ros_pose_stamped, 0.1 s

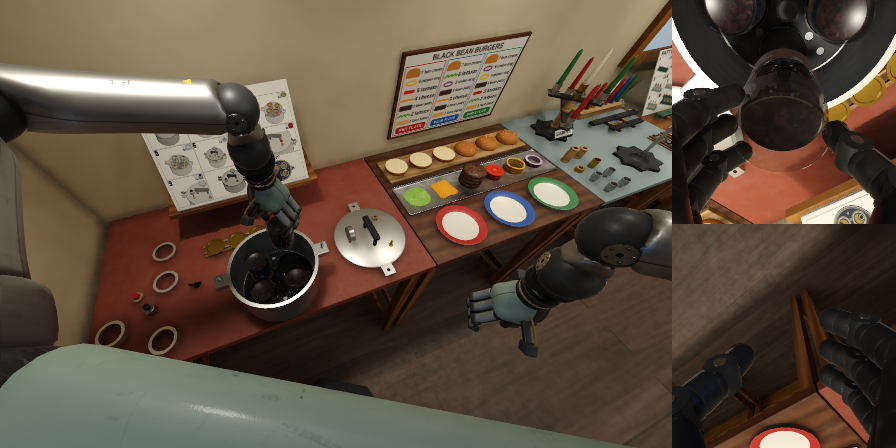R 354 -296 1009, 1 1 -100, 6 100 1, 45, tips 0 -30 145, 23 32 147, 0 32 147, -23 33 147. L 506 225 1062, 6 -2 -100, 25 97 0, 59, tips 0 37 144, 23 -34 147, 0 -40 147, -23 -30 146. Base. Camera 128 12 1589, 59 10 -80, 16 -99 0
right_pose: {position: {x: 0.3542, y: -0.2963, z: 1.0092}, orientation: {x: 0.029, y: 1.000, z: 0.003, w: 0.006}}
right_gripper: {position: 0.0452}
right_thumb: {thumb_x: 0.0000, thumb_y: -0.0305, thumb_z: 0.1453}
right_index: {index_x: 0.0230, index_y: 0.0325, index_z: 0.1469}
right_middle: {middle_x: 0.0000, middle_y: 0.0325, middle_z: 0.1470}
right_ring: {ring_x: -0.0230, ring_y: 0.0325, ring_z: 0.1467}
left_pose: {position: {x: 0.5059, y: 0.2246, z: 1.0623}, orientation: {x: 0.124, y: 0.992, z: -0.005, w: 0.032}}
left_gripper: {position: 0.0592}
left_thumb: {thumb_x: 0.0000, thumb_y: 0.0366, thumb_z: 0.1445}
left_index: {index_x: 0.0230, index_y: -0.0345, index_z: 0.1465}
left_middle: {middle_x: 0.0000, middle_y: -0.0403, middle_z: 0.1469}
left_ring: {ring_x: -0.0230, ring_y: -0.0300, ring_z: 0.1461}
base: {forward: 0.0000, left: 0.0000, turn_left: 0.000}

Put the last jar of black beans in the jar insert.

right_pose: {position: {x: 0.3543, y: -0.2963, z: 1.0091}, orientation: {x: 0.029, y: 1.000, z: 0.003, w: 0.006}}
right_gripper: {position: 0.0453}
right_thumb: {thumb_x: 0.0000, thumb_y: -0.0305, thumb_z: 0.1452}
right_index: {index_x: 0.0230, index_y: 0.0327, index_z: 0.1471}
right_middle: {middle_x: 0.0000, middle_y: 0.0322, middle_z: 0.1462}
right_ring: {ring_x: -0.0230, ring_y: 0.0332, ring_z: 0.1470}
left_pose: {position: {x: 0.5060, y: 0.2242, z: 1.0561}, orientation: {x: 0.124, y: 0.992, z: -0.005, w: 0.032}}
left_gripper: {position: 0.0445}
left_thumb: {thumb_x: 0.0000, thumb_y: 0.0119, thumb_z: 0.1383}
left_index: {index_x: 0.0230, index_y: -0.0210, index_z: 0.1441}
left_middle: {middle_x: 0.0000, middle_y: -0.0196, middle_z: 0.1437}
left_ring: {ring_x: -0.0230, ring_y: -0.0226, ring_z: 0.1448}
